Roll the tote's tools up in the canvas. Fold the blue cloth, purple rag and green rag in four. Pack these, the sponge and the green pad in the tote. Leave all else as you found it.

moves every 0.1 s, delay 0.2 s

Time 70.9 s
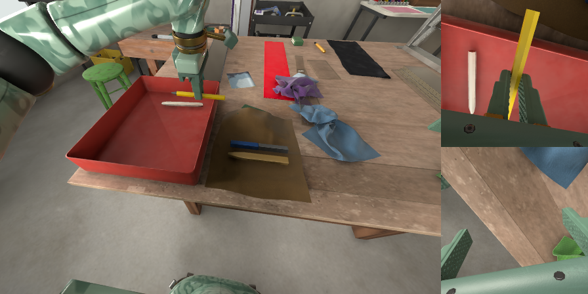C552 R608553290500600500547500588110e641526231 L494562342501599511486511402012e429522306 E508552

L534498469497501500500
L535501470497501500500
L535504471497500500500
L535508472497500500500
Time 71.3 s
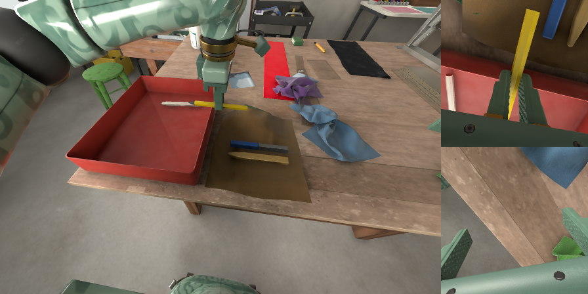C552 R608553290500600500547500588110e641526231 L506562331500600507486507401012e437519307 E508552

L535512474497500500500
L534516475
L534518476498500500500
L529524480498500500500e526519500
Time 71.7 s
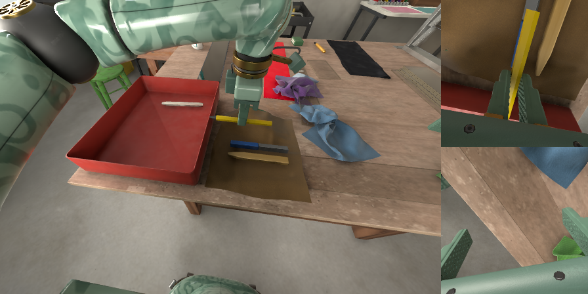C552 R608553290500600500547500588110e641526231 L523567319499600503486503401012e452519307 E508552

L523529484498500499500e520524501
L512529491
L504523497
L500513499
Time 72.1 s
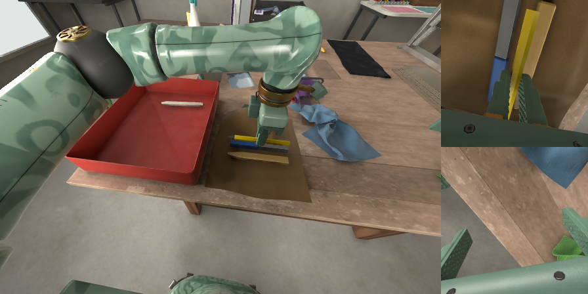C552 R608553289500600500547500588110e640526231 L532577313499600500486500401012e460524306 E508552

hold
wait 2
L499500500
L499502500
L500504499
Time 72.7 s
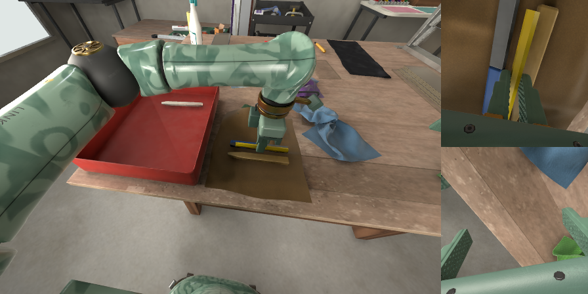C552 R608553289500600500547500588110e641526231 L533581312500600500486500401012e461529307 E508552

L500504499
L500504499
L500504500
L500504500
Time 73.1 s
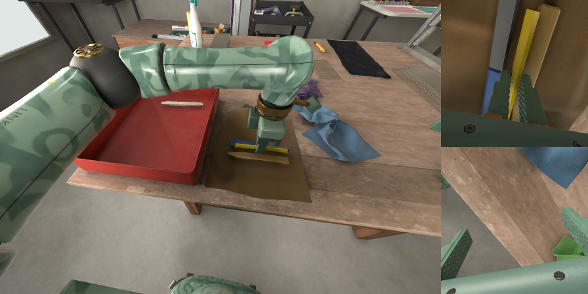C552 R608553289500600500547500588110e640526231 L532583312500600500486500401012e461530307 E508552

L500504500
L499504499
L500499499
hold
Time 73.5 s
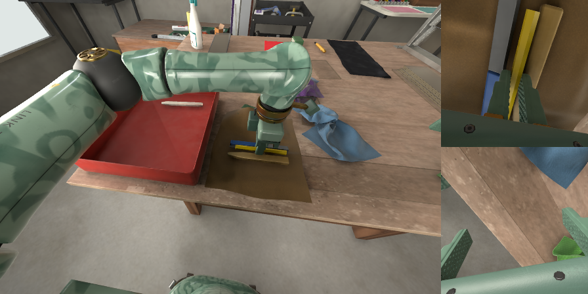C552 R608553289500600500547500588110e641526231 L533585313500600501486501401012e461531307 E508552

hold
hold
hold
hold
